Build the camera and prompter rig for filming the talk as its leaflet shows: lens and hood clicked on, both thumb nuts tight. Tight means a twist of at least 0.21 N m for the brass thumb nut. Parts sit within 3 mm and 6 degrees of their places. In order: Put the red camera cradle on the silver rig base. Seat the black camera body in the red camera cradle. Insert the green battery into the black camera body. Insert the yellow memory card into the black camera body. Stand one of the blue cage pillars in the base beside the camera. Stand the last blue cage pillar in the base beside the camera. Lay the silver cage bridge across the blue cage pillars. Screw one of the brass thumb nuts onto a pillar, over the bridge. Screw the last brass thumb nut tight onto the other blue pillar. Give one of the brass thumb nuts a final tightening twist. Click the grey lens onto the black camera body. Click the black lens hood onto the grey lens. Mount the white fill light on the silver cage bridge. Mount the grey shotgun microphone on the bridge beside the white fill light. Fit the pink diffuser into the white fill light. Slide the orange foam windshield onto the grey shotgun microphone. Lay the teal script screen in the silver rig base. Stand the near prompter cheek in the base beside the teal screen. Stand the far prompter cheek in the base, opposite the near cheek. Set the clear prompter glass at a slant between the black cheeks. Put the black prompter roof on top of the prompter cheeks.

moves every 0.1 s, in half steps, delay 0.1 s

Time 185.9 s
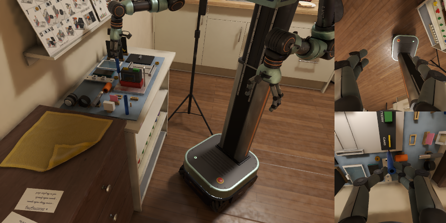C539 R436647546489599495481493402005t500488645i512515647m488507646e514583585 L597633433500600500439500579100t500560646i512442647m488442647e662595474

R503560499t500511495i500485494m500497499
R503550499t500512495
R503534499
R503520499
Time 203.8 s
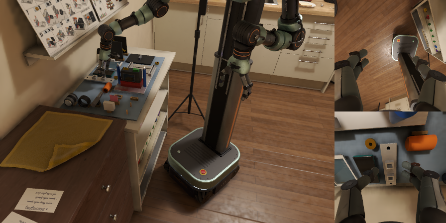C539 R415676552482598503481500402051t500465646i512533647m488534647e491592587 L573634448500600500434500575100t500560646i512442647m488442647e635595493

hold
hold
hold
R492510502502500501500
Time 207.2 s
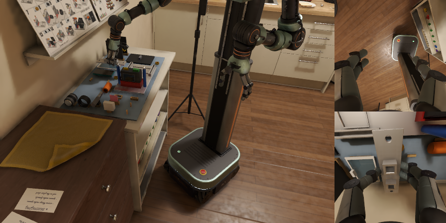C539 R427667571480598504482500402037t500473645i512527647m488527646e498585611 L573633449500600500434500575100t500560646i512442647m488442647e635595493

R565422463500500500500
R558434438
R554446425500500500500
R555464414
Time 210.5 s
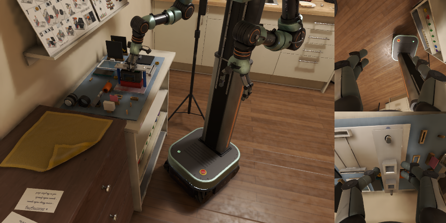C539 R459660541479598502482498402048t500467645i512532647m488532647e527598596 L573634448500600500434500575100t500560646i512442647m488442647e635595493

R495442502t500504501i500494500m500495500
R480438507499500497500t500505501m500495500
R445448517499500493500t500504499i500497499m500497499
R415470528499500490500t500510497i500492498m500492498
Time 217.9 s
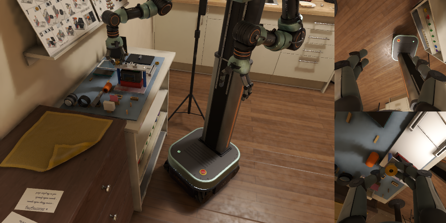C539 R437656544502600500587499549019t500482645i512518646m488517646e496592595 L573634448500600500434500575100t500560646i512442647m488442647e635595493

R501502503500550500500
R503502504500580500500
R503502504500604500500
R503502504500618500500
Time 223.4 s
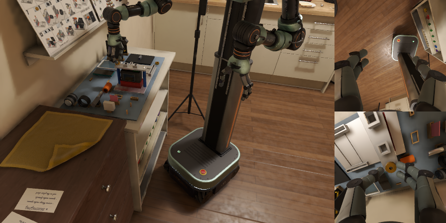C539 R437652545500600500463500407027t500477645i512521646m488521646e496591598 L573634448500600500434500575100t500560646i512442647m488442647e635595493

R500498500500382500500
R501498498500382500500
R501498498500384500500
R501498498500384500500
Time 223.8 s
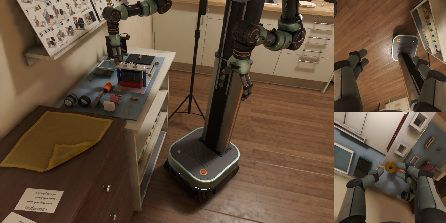C539 R437652545500600500547500412027t500477645i512521646m488521646e496591598 L573634448500600500434500575100t500560646i512442647m488442647e635595493

R501498498500382500500
R503498499500384500500
R503496499499382502500
R503496499499382502500
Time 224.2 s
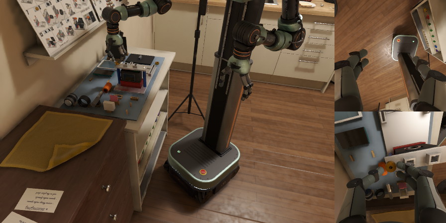C539 R437652544500600500599500488027t500477645i512521646m488521646e496591598 L573634448500600500434500575100t500560646i512442647m488442647e635595493

R503500499500388500500t500504500i500497500m500497500
R503514499500432500500i500496500
R503524499500474500500t500501500i500499500m500500501
R502518501t500507498i500495499m500495499
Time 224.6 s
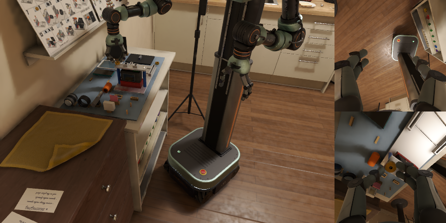C539 R437654544500600500587500550021t500481645i512519646m488519646e497592596 L573634448500600500434500575100t500560646i512442647m488442647e635595493

R502506501500504500500t500510497i500493498m500493498
R502498501500524500500i500492498m500492498
R502498501500550500500t500510496i500490497m500493498
R502498501500580500500t500511496
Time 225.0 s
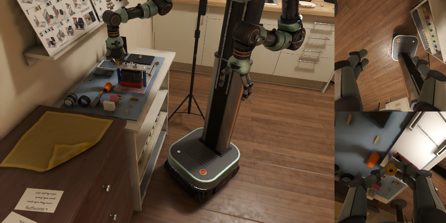C539 R437656544500600500590500544018t500482645i512518646m488517646e497592596 L573634448500600500434500575100t500560646i512442647m488442647e635595493

R503498502500604500500t500509497i500491498
R503498502500614500500t500508498i500492498m500495499
R503498502500616500500t500508497i500493498m500496499
R503498502500618500500
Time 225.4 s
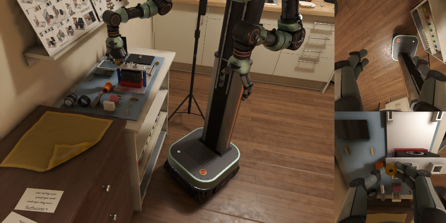C539 R437656545500600500597500476018t500482645i512517646m488516646e497592596 L573634448500600500434500575100t500560646i512442647m488442647e635595493

R503498502500616500500t500508497i500494498
R503498502500618500500t500507498m500497499
R506498501500618500500i500495498m500498499
R506498501500618500500t500506498
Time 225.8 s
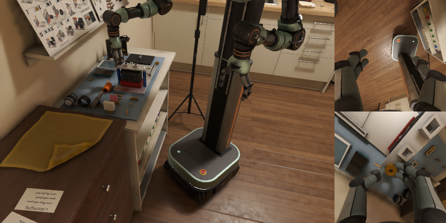C539 R437656545500600500545500411018t500482645i512517646m488516646e497592597 L573634448500600500434500575100t500560646i512442647m488442647e635595493

R506500501500618500500t500506498
R504498500500620500500i500496499
R505498498500616500500i500495499
R505498498500618500500t500507497i500494498m500496499
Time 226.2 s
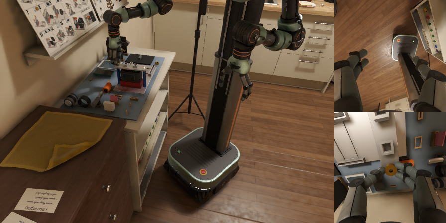C539 R437656545500600500461500408019t500482645i512518646m488517646e497592597 L573634448500600500434500575100t500560646i512442647m488442647e635595493

R505498498500618500500
R504498497500618500500t500507498
R504498497500618500500t500507498
R504498497500618500500t500508498i500493498m500495499
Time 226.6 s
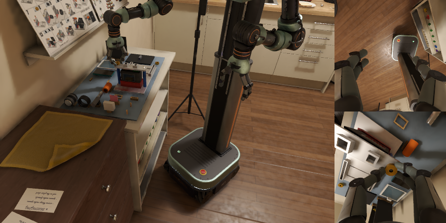C539 R437656545500600500402500481018t500482645i512518646m488517646e498592597 L573633448500600500434500575100t500560646i512442647m488442647e635595493

R504498497500618500500
R502498497500618500500t500507498
R502500497500618500500t500505498i500494498m500496499
R501500498499616502500t500504499i500495499m500497499
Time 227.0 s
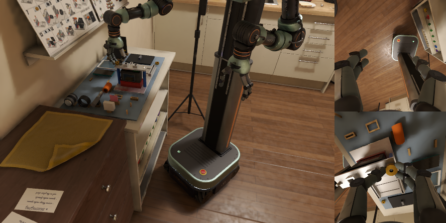C539 R437656544500600500422500563018t500483645i512518646m488517646e497592596 L573633448500600500434500575100t500560646i512442647m488442647e635595493

R501498498499616502500t500502499i500496499m500498499
R501498498500618500500i500497499
R500500500500620500500t500502499m500499500
R500500500500616500500i500496499m500498500
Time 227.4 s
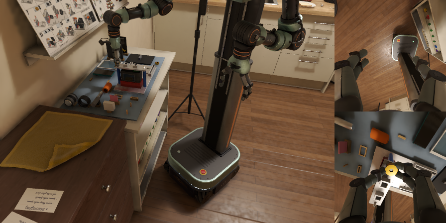C539 R437656544500600500487500599019t500482645i512519647m488518646e497592596 L573634448500600500434500575100t500560646i512442647m488442647e635595493

R500498500500608500500t500505498i500494498m500496499
R502498501500568500500t500506498i500493498m500495499
R503498499500524500500
R503498499t500503499i500495499m500498499
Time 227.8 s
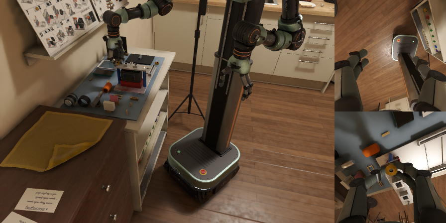C539 R437656544500600500555500584019t500482645i512518646m488517646e497592596 L573634448500600500434500575100t500560646i512442647m488442647e635595493

Ri500496499
Ri500497499
Rt500501500i500499500m500499500
R503496499t500499500i500501500m500501500
R503494499t500498500i500502500m500502500
R503492499500496500500t500497500i500503500m500503500
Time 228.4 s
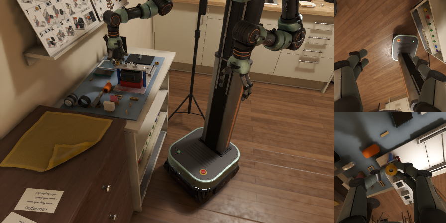C539 R437656544500600500556500583020t500481645i512519647m488518646e497592596 L573633448500600500434500575100t500560646i512442647m488442647e635595493

R503484499500476500500
R503476499499452502500
R504482500499422502500m500501500
R503492502500396500500t500499500
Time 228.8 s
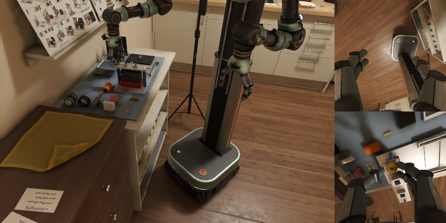C539 R437653544500600500541500591026t500479645i512522647m488521646e497592597 L573634448500600500434500575100t500560646i512442647m488442647e635595493

R503498502500384500500
R503498502500384500500t500499500
R503498502500382500500
R503498502500382500500
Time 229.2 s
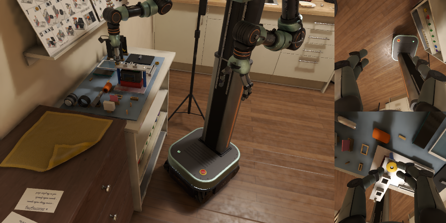C539 R437652544500600500452500588027t500478645i512522647m488521646e497591597 L573634448500600500434500575100t500560646i512442647m488442647e635595493

R503500504500384500500
R503498504500382500500
R503498504500382500500
R502498501499382502500
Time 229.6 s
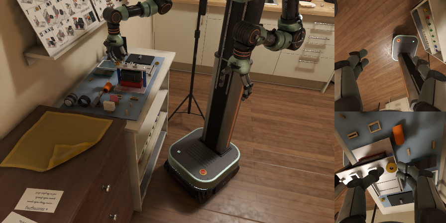C539 R438652544500600500405500532027t500477645i512522647m488521646e496591598 L573634448500600500434500575100t500560646i512442647m488442647e635595493

R502498501499382502500
R501498503500382500500
R501498503500384500500
R502498501500382500500
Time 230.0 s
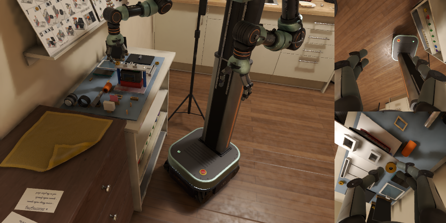C539 R437652545500600500415500448027t500477645i512522647m488521646e496591598 L573634448500600500434500575100t500560646i512442647m488442647e635595493

R502498501500384500500
R500498500500384500500
R500498500500382500500
R500498500500382500500
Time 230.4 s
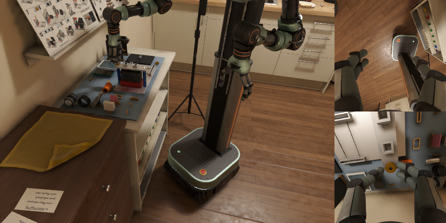C539 R437652545500600500484500401027t500477645i512522647m488521646e496591598 L573634448500600500434500575100t500560646i512442647m488442647e635595493

R500498500499382502500
R500498500499382502500
R501498498500384500500
R501498498500384500500
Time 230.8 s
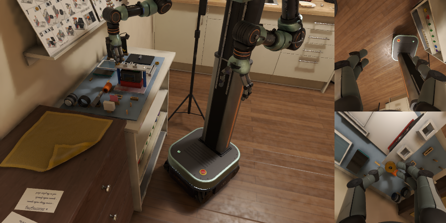C539 R437653545500600500565500424027t500477645i512522647m488521646e496591598 L573634448500600500434500575100t500560646i512442647m488442647e635595493

R501498498500384500500
R503498499499384502500
R504498497499384502500
R503500499502388501500t500504500i500495500m500496500
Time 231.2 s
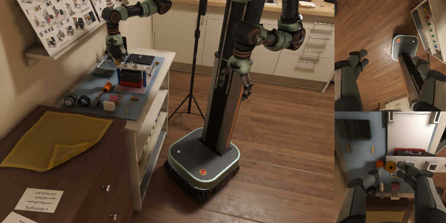C539 R437653544500600500600500500027t500477645i512522647m488521646e496591597 L573634448500600500434500575100t500560646i512442647m488442647e635595493

R503512499502430501500t500508497i500493498m500494498
R502522501500474500500t500503500i500497500m500497500
R502518501t500509497i500493498m500493498
R502510501500504500500t500505499i500494499m500496499
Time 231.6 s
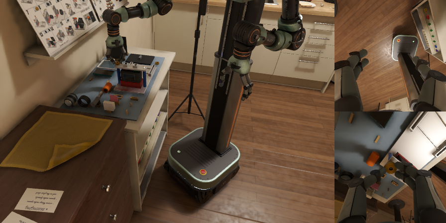C539 R437655544500600500586500551018t500482644i512518646m488517646e497592596 L573633448500600500434500575100t500560646i512442647m488442647e635595493

R502504501500526500500t500507498i500493498
R501502503500550500500t500508498i500492498m500495499
R503502504500582500500t500509497i500492497m500494498
R503502504500606500500i500491497
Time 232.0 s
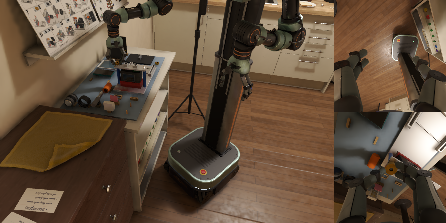C539 R437656544500600500593500536019t500482645i512519646m488517646e497592595 L573634448500600500434500575100t500560646i512442647m488442647e635595493

R503502504500616500500t500510496m500493498
R505502503500620500500t500511496i500490497m500493498
R505502503498618499500t500512496m500492498
R505502503498620499500t500513495i500489496
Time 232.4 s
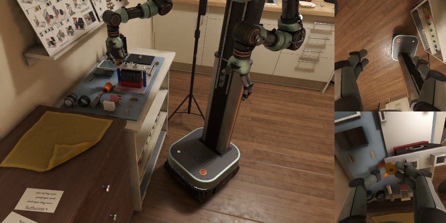C539 R436656544499600500585501447018t500482645i512518646m488516646e497592596 L573634448500600500434500575100t500560646i512442647m488442647e635595493

R508502502500620500500i500490497
R508502502500620500500t500512495
R509502500498620499500i500491497
R507502499498622499500t500512496m500493498
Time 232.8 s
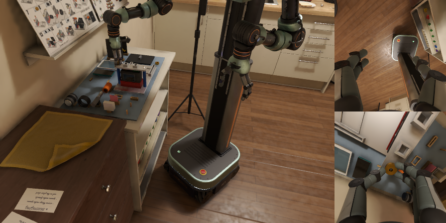C539 R436656545499600500527500404018t500482645i512517646m488516646e497592597 L573634448500600500434500575100t500560646i512442647m488442647e635595493

R508502498499620497500
R506502497500618500500
R506502497500620500500
R506500497498620499500t500511496i500493499
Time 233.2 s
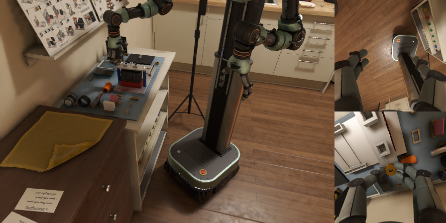C539 R437656545499600500443500418018t500482645i512516646m488516646e497592597 L573633449500600500434500575100t500560646i512442647m488442647e635595493

R506502497498620499500
R505502496500618500500t500510496i500494498m500493497
R505502496500618500500t500509497i500495498m500494498
R505502496498622499500t500508497m500495498
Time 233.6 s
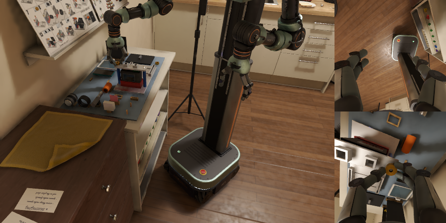C539 R437656545499600500401499489018t500482645i512517646m488517646e498592596 L573633449500600500434500575100t500560646i512442647m488442647e635595493

R502502497498622499500m500494498
R502502497498618499500t500509497m500492498
R502500497500620500500t500510496i500493498
R502500497500622500500m500491497
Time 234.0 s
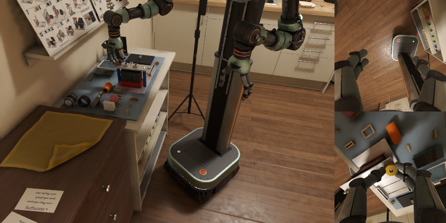C539 R437656544500600500427500569018t500483645i512517646m488518646e498592596 L573633448500600500434500575100t500560646i512442647m488442647e635595493

R501502498498620499500
R501500498498620499500
R501500498500620500500
R501502498500612500500
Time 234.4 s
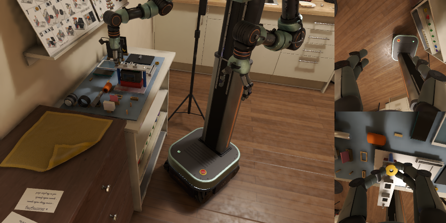C539 R437656544500600500517500599017t500483644i512517646m488517646e497592595 L573633448500600500434500575100t500560646i512442647m488442647e635595493

R503500499500570500500
R503500499498528499500
hold
R503500499500502500500
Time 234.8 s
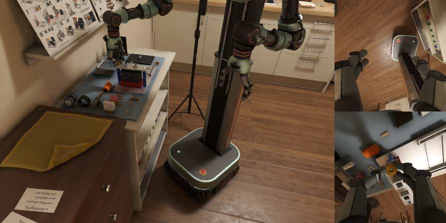C539 R437656544500600500555500583017t500483644i512517646m488517646e497592595 L573633448500600500434500575100t500560646i512442647m488442647e635595493

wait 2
Rt500508497i500494498m500493498
R503498499t500503499i500498499m500498499
R504496497t500499500i500501500m500501500
R504494497500496500500t500498500i500502500m500502500
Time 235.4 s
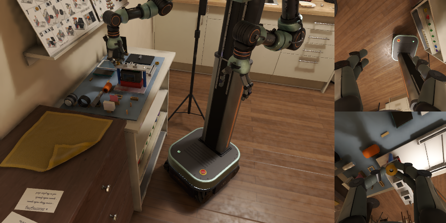C539 R437656544500600500556500583019t500482645i512518646m488518646e497592595 L573633448500600500434500575100t500560646i512442647m488442647e635595493

R505484498500476500500t500498500i500502500m500502500
R504476500499450502500
R504480500499420502500
R504492500500398500500t500498500
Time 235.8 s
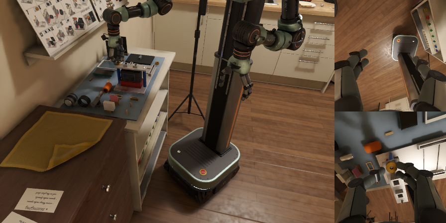C539 R437653544499600500524500597023t500480645i512520646m488520646e497592597 L573634448500600500434500575100t500560646i512442647m488442647e635595493

R502498501500386500500i500501500m500501500
R502498501500384500500t500498501
R503498502500384500500
R503498502500384500500i500501501
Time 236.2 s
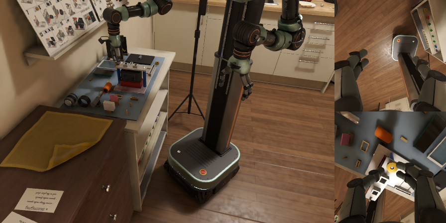C539 R437653544500600500451500587026t500478645i512521646m488521646e497592597 L573634448500600500434500575100t500560646i512442647m488442647e635595493

R503498504500384500500t500499500
R503498504500384500500m500501501
R503498504500384500500
R503498504500384500500
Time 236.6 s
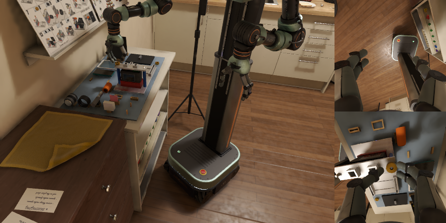C539 R438653544500600500402500521028t500477646i512522647m488522647e497591597 L573634448500600500434500575100t500560646i512442647m488442647e635595493

R502498501500382500500
R502498501500384500500
R502498501499384502500
R501498503499384502500
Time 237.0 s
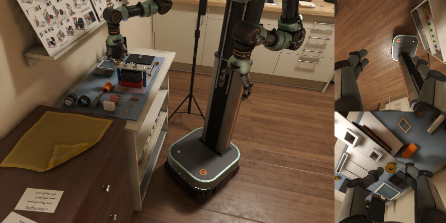C539 R438653544500600500421500438028t500477645i512522647m488522647e497591598 L573634448500600500434500575100t500560646i512442647m488442647e635595493

R501498503500384500500
R500500500500384500500
R500498500500382500500
R500498500500384500500
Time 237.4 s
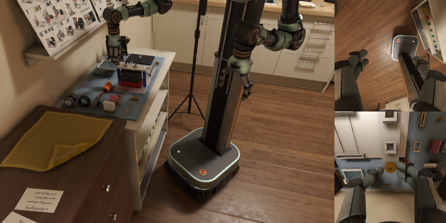C539 R437653545500600500496500400028t500477645i512522647m488522647e496591598 L573634448500600500434500575100t500560646i512442647m488442647e635595493

R500498500500384500500
R501498498500384500500
R501498498499386502500
R501498498499384502500
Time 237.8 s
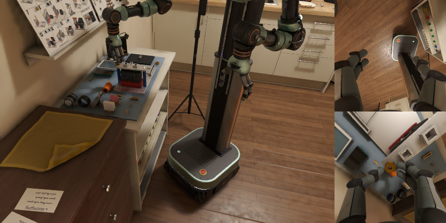C539 R437653544500600500573500432028t500477645i512522647m488522647e496591597 L573634448500600500434500575100t500560646i512442647m488442647e635595493

R501498498502384501500
R501498498502384501500
R503498499500382500500
R503500499500390500500t500504500i500495500m500495500
